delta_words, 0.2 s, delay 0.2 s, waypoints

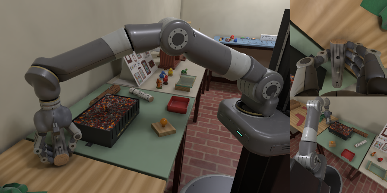R -287 488 583, 0 100 0, -91 0 -41, 42, tips 0 -34 175, 30 31 178, 0 31 178, -30 31 178. Base. Camera 528, 1 43 90, 100 -2 0

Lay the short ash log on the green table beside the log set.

R down 4 tipaway 0 close 15t500518494i500490497m500490497r500490497
